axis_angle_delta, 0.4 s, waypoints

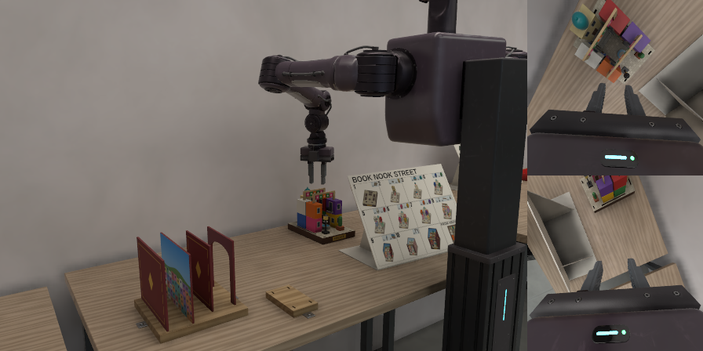R 431 -297 366, 11 29 -95, 94 -35 0, 42. L 489 59 218, 2 -4 -100, -84 -54 0, 32. Base. Camera -694 1031 532, 83 -52 -19, -54 -84 -2

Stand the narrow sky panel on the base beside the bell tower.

right position: 0.0 -0.1 0.0; rotation: 0.05 -0.71 -0.70 0.1
left position: -1.2 4.9 1.8; rotation: 0.08 0.11 0.99 35.8
base: 0.0 0.0 0.0
